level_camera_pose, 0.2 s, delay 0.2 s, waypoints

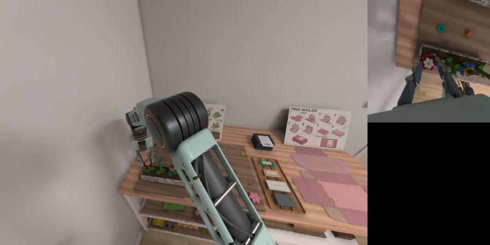R -205 568 435, 0 100 0, 94 0 35, 42. Base. Camera 719, 0 58 82, 100 0 0
R449642359500600500594500535042 B500500500

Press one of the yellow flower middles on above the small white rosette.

R449639359500600500593500536042
